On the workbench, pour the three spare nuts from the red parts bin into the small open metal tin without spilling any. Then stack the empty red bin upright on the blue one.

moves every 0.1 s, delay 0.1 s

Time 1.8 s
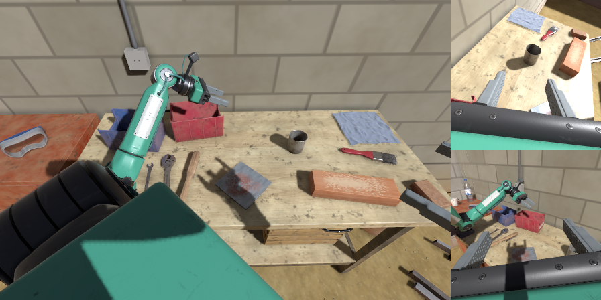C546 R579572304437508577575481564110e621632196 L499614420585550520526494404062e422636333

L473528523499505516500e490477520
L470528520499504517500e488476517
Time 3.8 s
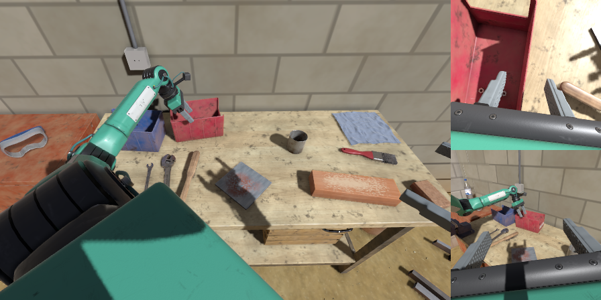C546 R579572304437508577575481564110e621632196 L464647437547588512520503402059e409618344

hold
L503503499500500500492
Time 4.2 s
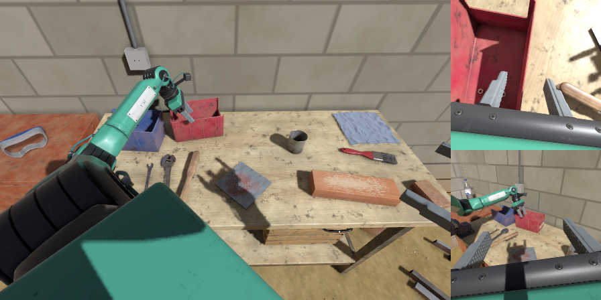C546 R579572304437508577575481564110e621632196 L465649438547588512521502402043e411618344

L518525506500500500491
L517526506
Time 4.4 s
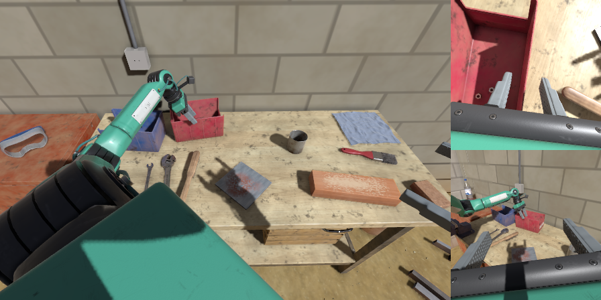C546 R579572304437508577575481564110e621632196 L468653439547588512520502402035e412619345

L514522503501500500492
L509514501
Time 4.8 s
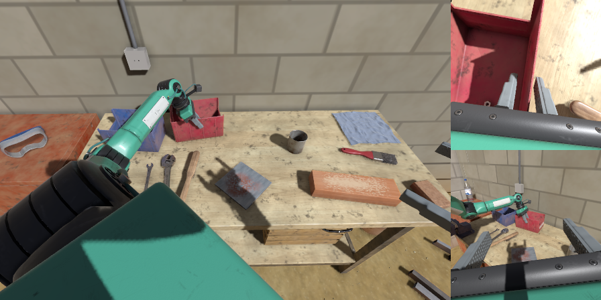C546 R579572304437508577575481564110e621632196 L473662441547588512520503402026e417622346

hold
L500498499500500500474
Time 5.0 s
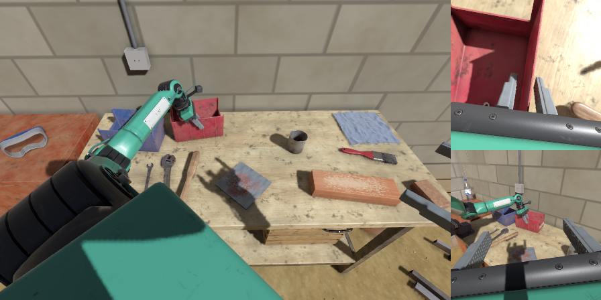C546 R579572304437508577575481564110e621632196 L473662441547587512520503402026e418622346

hold
hold
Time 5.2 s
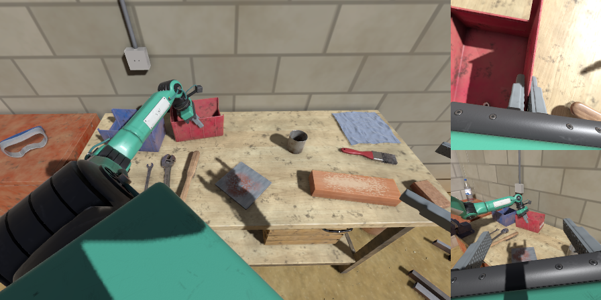C546 R579572304437508577575481564110e621632196 L473662441547587512521503402003e418622346

L500499498
hold
hold
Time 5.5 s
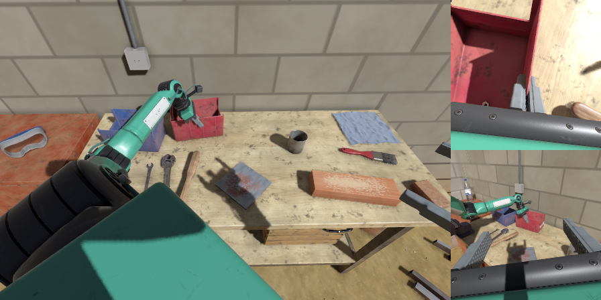C546 R579572304437508577575481564110e621632196 L473662441547587513521503402003e418622346

L501493498499500500500
L503485497498499499500e504498504
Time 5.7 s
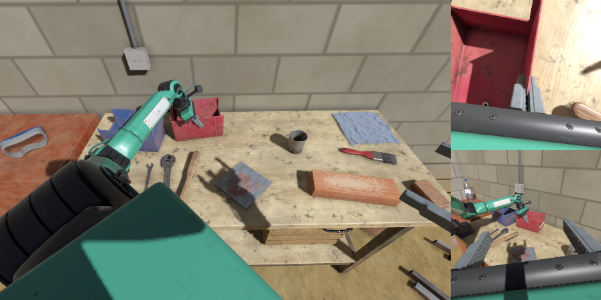C546 R579572304437508577575481564110e621632196 L473662441547587513521503402003e418622346

L509472495496497499500e506496507
L517463492494495498500e508495509
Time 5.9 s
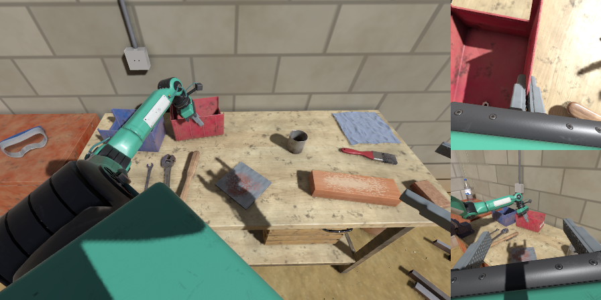C546 R579572304437508577575481564110e621632196 L474659440547587511522500402003e418622346

L526460490491493498500
L532463487489492497500
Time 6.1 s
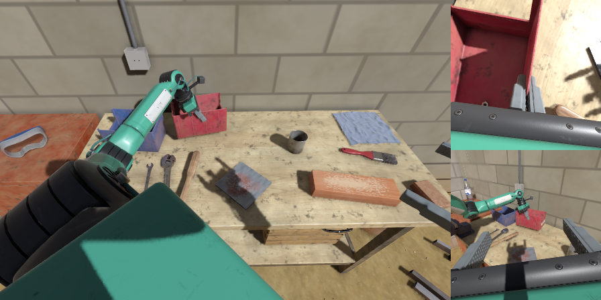C546 R579572304437508577575481564110e621632196 L480649438549587506528491404003e421620349

L534465487488492496500
L534467487488491496500
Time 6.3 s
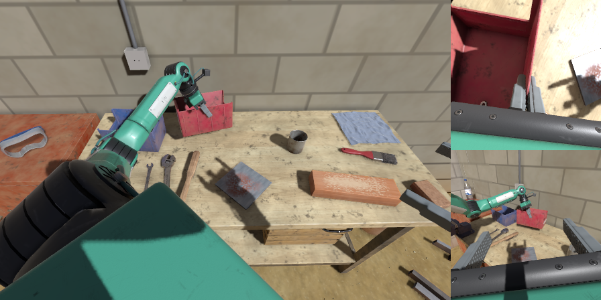C546 R579572304437508577575481564110e621632196 L485644436550587503532484407003e422619351

L535468487488491497500e527499512
L537470487488491497500
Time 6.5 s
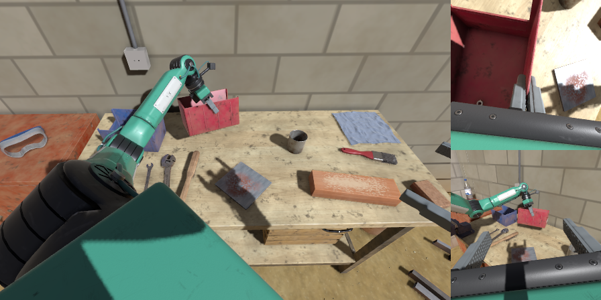C546 R579572304437508577575481564110e621632196 L493637434552585498538474411003e426619353

L539471487488491496500
L539472487488491496500e523494511
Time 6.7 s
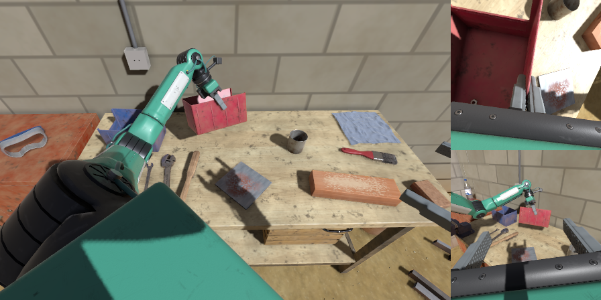C546 R579572304437508577575481564110e621632196 L503630431556583492544463418003e435618356

L539474487488491496500e520491511
L540476488487491496500
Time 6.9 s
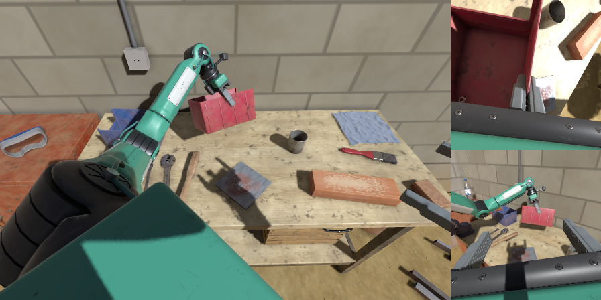C546 R578572304437508577575481564110e621632196 L509626429558581489547456424003e437618357

L541478489487491496500
L542479489488491496500
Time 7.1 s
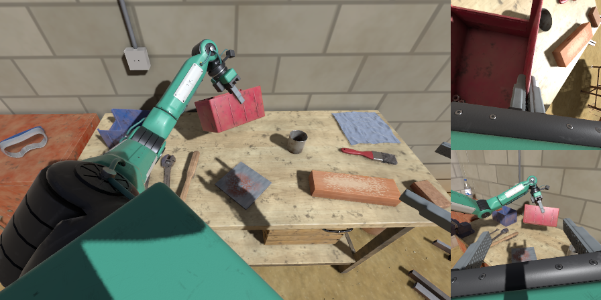C546 R578572304437508577575481564110e621632196 L518622427562577485550447432003e442616359

L543480489488491496500
L543481489487490497500
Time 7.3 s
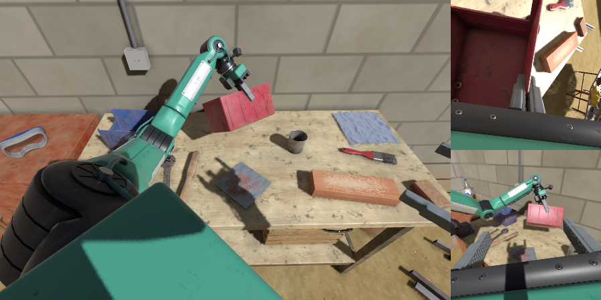C546 R578572304437508577575481564110e621632196 L527618425565574482553439441003e448616360

L543483490487490497500e536499502
L543484490488490496500e536500500
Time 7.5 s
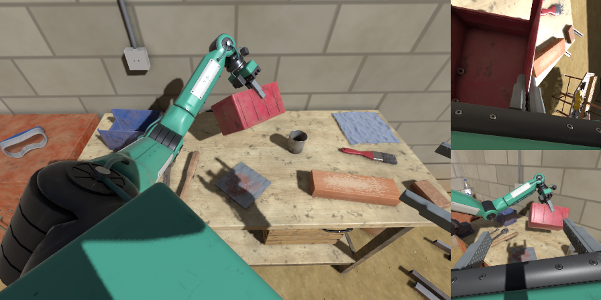C546 R578572304437508577575481564110e621632196 L536614423568570480556432452003e454616361

L544486490487491496500e535499499
L543488491487491496500e533498498
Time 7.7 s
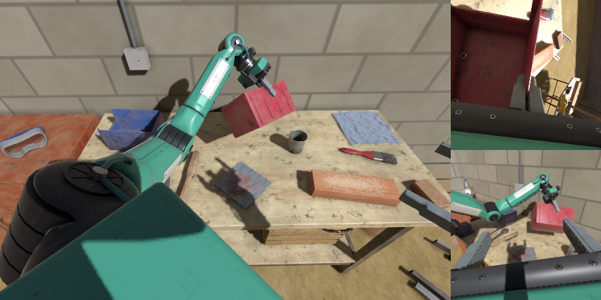C546 R578572304437508577575481564110e621632196 L545611422572566478556426462003e462616361

L543490491487490496500e532499497
L542491492487490496500e531499495
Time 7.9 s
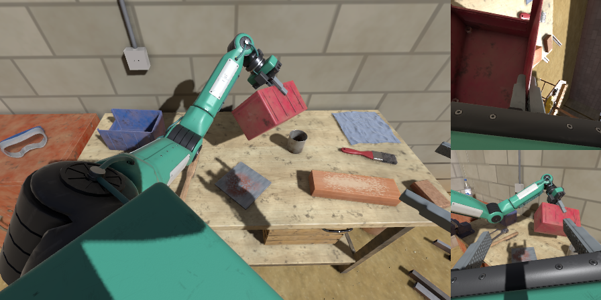C546 R578572304437508577575481564110e621632196 L555609420575562477556421474003e468616361

L541493492487490497500
L541495492486490497500
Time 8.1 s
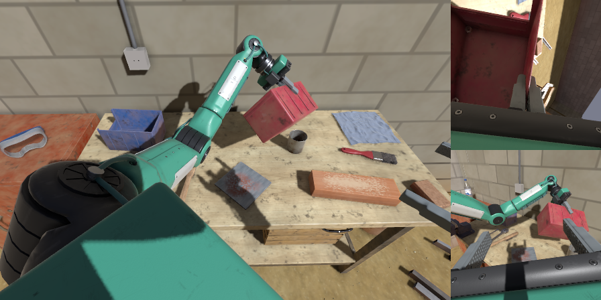C546 R578572304437508577575481564110e621632196 L564608419579557477555418486003e475616360

L540496492486490496500
L538497492486490496500
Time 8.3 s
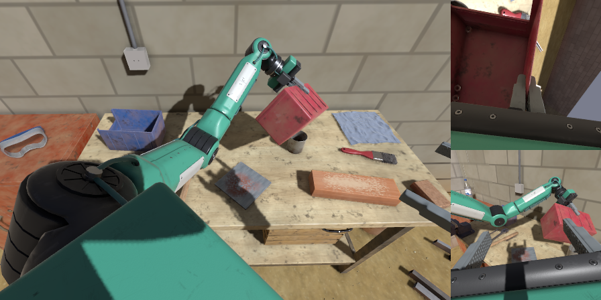C546 R578572304437508577575481564110e621632196 L575607417583551477553415502003e483616358

L537498492486490497500
L535499492487490497500e527500489
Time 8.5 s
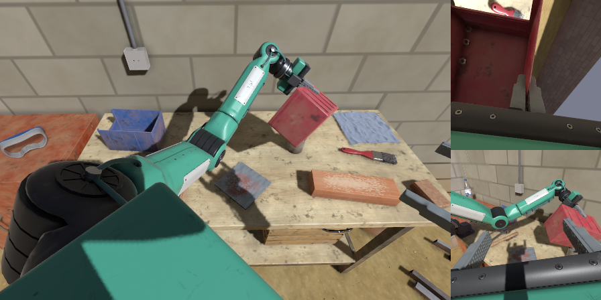C546 R578572304437508577575481564110e621632196 L581607416585547478551415512003e485616357

L531500492488491497500
L525501493490493497500
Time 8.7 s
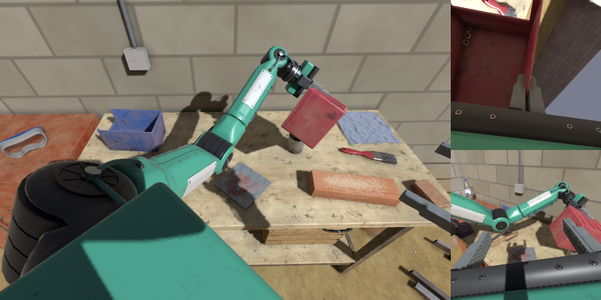C546 R578572304437508577575481564110e621632196 L588608415588543480547415523003e491617354

L516501495493496498500
L508501497496497499500
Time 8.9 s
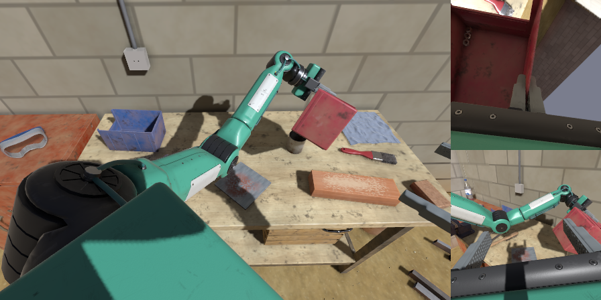C546 R578572304437508577575481564110e620632196 L594609414590540481544416532003e495618352

L503500497
L500499498499500500500
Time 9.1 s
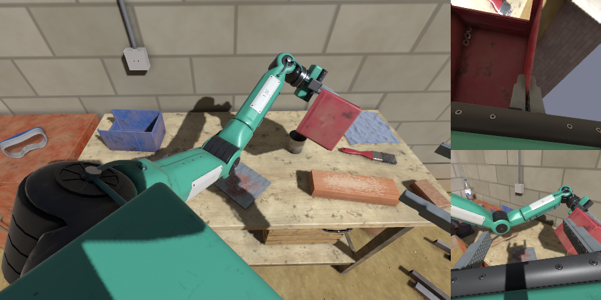C546 R578572304437508577575481564110e620632196 L595609414590540482544417534003e495618351

hold
L499498499499500500500
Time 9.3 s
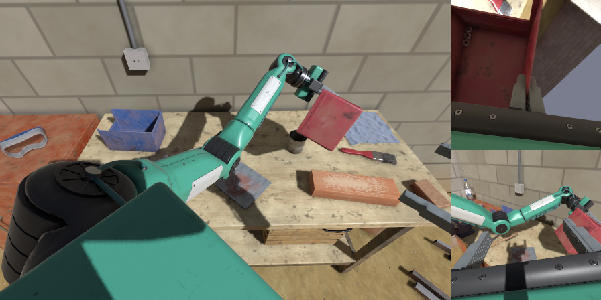C546 R578572304437508577575481564110e620632196 L595609414590540481544417534003e496618351

hold
L498498499499500499500
L496501500498500498500
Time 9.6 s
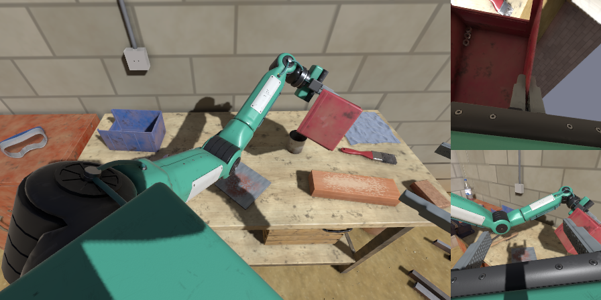C546 R578572304437508577575481564110e620632196 L595609414590540481544417534003e496618351

L493505501498499496500
L489510501498497492500
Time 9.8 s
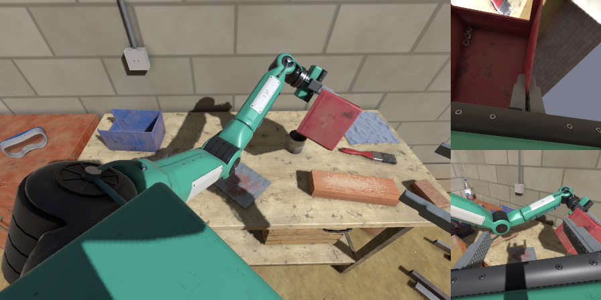C546 R578572304437508577575481564110e620632196 L595610414590539481543417535003e495618351

L485514501498496489500
L482514501498494487500
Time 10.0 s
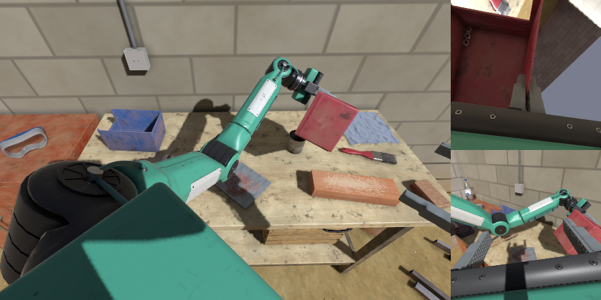C546 R578572304437508577575481564110e620632196 L593612415592534482538415536003e494622349

L482511500498494487500
L483508500498494488500
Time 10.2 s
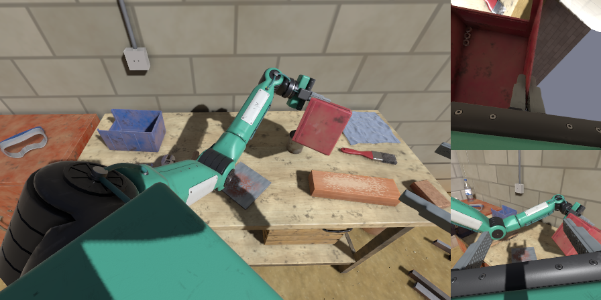C546 R578572304436508577575481564110e620632196 L589615415596525486528412539003e491628345

L485504501498495489500
L487500503497497490500
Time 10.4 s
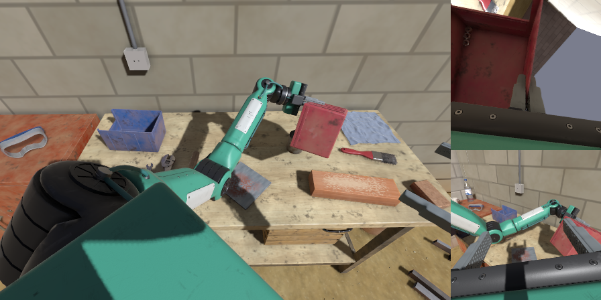C546 R578572304436508577575481564110e621632196 L586617415598516490519411541003e489633341

L488499504496499491500
L488498505495500492500e504500498
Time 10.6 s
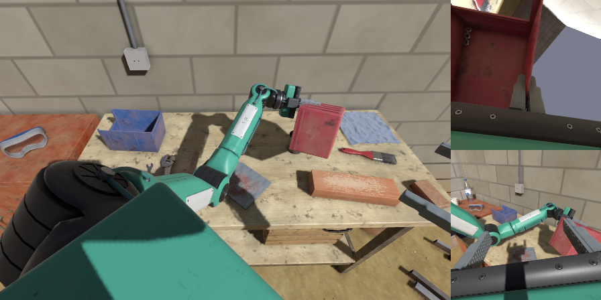C546 R578572304437508577575481564110e621632196 L583618416599509493511410543003e488635339

L489499505495500493500e505500499
L490499505496500493500
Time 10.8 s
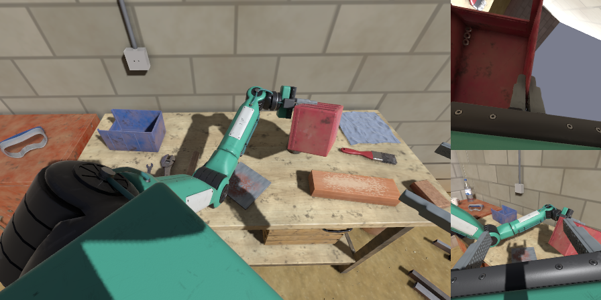C546 R578572304437508577575481564110e621632196 L580618418600503492506411546003e488636338

L489500504496500493500
L489501505495500493500
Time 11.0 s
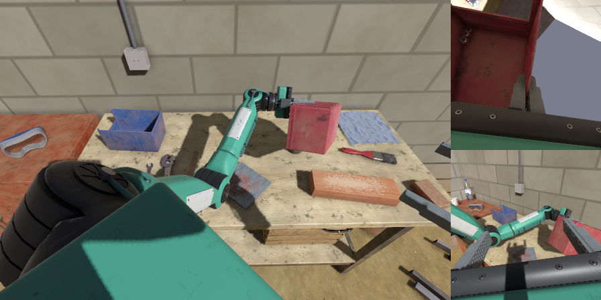C546 R578572304437508577575481564110e621632196 L578618419600498492502412548003e488636338

L489501505495500493500
L488501505495500492500
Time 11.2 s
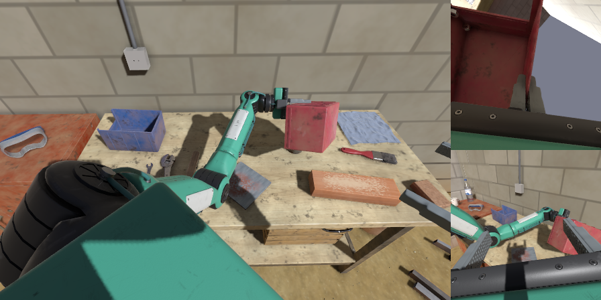C546 R578572304437508577575481564110e621632196 L576619420599492492497414551003e488636338

L488502505496500492500
L488502506496500493500
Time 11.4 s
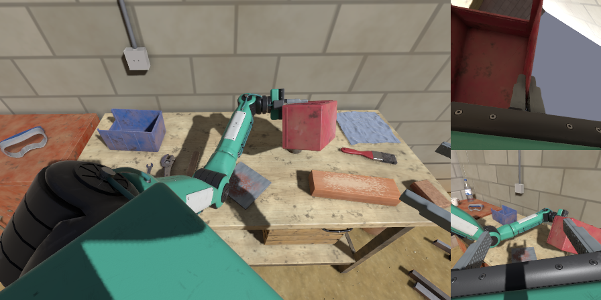C546 R578572304437508577575481564110e621632196 L574619422599487493493416553003e488636338

L488502506495500493500
L488502506495500493500
